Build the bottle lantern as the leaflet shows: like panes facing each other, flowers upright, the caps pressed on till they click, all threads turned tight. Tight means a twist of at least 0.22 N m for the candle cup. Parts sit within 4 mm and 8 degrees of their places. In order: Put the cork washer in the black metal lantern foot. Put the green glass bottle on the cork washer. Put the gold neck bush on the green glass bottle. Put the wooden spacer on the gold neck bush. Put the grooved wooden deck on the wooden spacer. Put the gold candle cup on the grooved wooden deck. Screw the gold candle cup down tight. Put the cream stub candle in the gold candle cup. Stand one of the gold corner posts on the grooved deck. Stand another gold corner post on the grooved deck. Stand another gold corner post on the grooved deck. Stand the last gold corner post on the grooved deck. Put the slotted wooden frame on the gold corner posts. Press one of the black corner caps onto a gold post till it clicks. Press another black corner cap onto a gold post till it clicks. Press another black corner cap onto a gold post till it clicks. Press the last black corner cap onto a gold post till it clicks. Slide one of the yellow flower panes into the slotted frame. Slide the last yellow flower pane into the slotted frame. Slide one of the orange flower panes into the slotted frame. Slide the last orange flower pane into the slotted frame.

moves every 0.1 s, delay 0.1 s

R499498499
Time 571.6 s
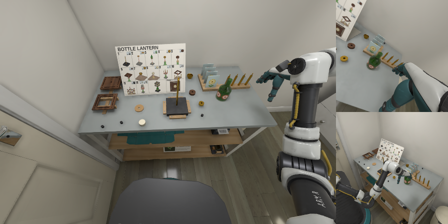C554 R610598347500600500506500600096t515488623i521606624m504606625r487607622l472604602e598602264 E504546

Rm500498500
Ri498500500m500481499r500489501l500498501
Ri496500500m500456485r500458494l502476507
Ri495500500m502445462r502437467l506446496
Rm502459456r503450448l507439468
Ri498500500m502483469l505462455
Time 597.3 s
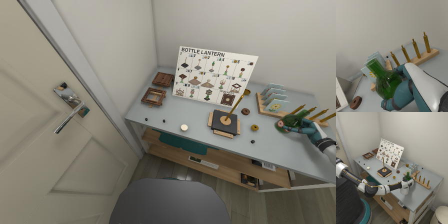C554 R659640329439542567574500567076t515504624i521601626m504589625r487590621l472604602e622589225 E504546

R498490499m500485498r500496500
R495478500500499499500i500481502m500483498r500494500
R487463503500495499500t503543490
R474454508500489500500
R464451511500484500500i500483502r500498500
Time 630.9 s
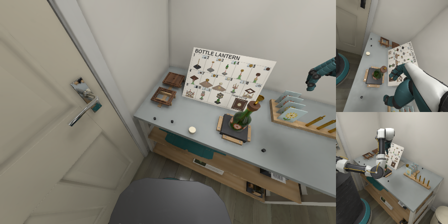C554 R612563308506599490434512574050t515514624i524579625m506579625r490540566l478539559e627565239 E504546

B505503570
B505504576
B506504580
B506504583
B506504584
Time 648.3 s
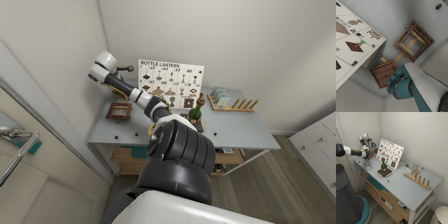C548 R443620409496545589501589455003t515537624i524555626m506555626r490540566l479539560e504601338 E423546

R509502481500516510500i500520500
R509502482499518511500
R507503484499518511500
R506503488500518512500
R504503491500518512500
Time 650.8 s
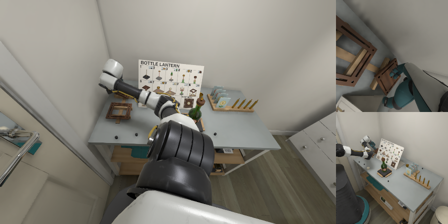C548 R448630404549576542414536536060t515509624i524584626m507584626r490540566l479539560e514599339 E423546

R500502505500518512500
R500501505500518512500
R501501506500518512500
R500501505500518511500
R500501505500518511500
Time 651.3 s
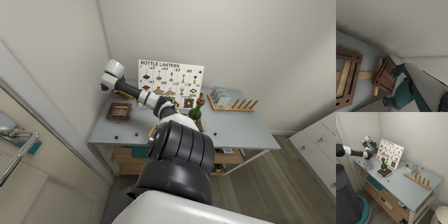C548 R447632407544586528423520561060t515509624i524584626m507584626r490540566l479539560e513600339 E423546

R500502505500518511500
R500501505500517512500
R501502505500518512500
R501502506500518511500
R501503506500518511500
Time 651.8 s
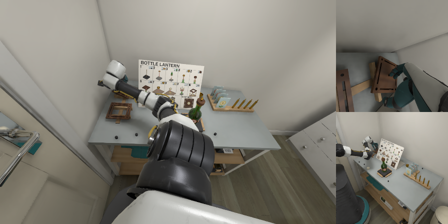C548 R447634409533593515442507581060t515509624i524584626m507584626r490540566l479539560e512600339 E423546

R500503506500518511500
R500502505500518512500
R500502505500516511500
R501502505501514509500
R501501503500510506500
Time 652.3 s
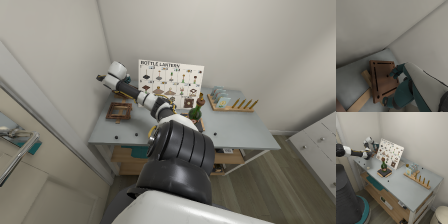C548 R446637412518598507467500595060t515509624i524584626m507584626r490540566l479539560e510601338 E423546

R501500501500506503500
hold
hold
hold
R502506499501500501500
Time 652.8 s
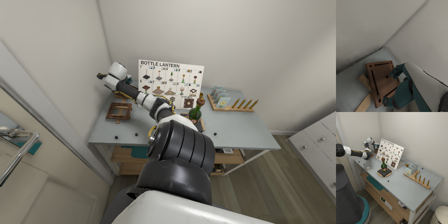C548 R446638413513599505477498597060t515509624i524584626m507584626r490540566l479539560e509602337 E423546

R503513499
R503516499
R501511499
hold
R501503498
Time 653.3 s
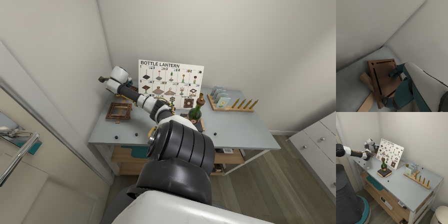C548 R446643414513599506477497597060t514509624i524584626m507584626r490540566l479539560e509604336 E423546

Rt502500500
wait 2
R501501499t503500501
R501500499
R502500498500498499500i499500499
R503500497501496499500t503500500
R503500496501493498500t503500500
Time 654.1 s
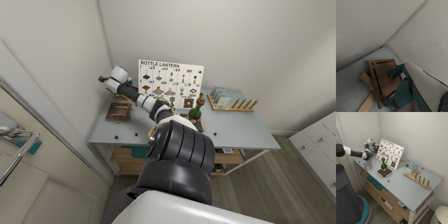C548 R446643414513599505476498597060t514509625i524584625m507584626r490540566l479539560e509604336 E423546

R504500495502491497500
R504500495502489497500i501500501
R505501495502488497500t499498500
R505500496502487497500t498497500
R505501495502487496500t497497500
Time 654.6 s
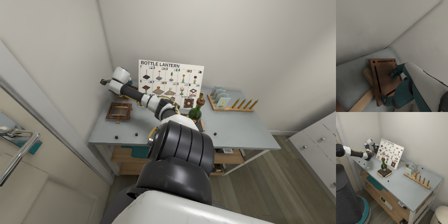C548 R447642413516598510462497593058t518511625i524585626m507584626r490540566l479539560e515602338 E423546

R505501496502488497500
R505500496503488497500t497497500
R505500496503488497500
R505500496503488497500t497497500
R505500496502489498500
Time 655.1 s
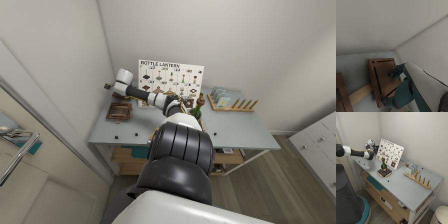C548 R449642412518597516446496584059t516510625i524584626m507584626r490540566l479539560e523597341 E423546

R504500497502491498500
R503500497501493499500
R502500498501495499500
hold
Rt499498499
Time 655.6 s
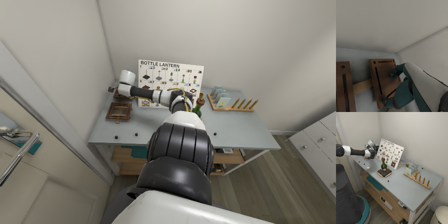C548 R450643411519596522434496575060t514509625i524584626m507584626r490540566l479539560e528591343 E423546

hold
Rt500498499i500501499
hold
R502495499t500499500
R502489498
R501486498t500500501
R500489498t501501501i500500501
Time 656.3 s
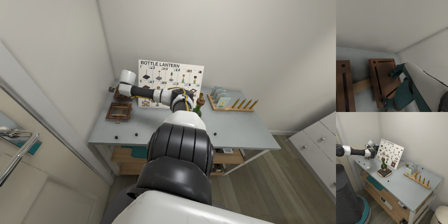C548 R450642411519596522433496574062t514508624i524585625m507584626r490540566l479539560e529589343 E423546

hold
hold
Rt500501500
R501497499500499500500t500505500i500496500m500495500
R500495500500495499500
R498491502500489497500t500504500i500496500
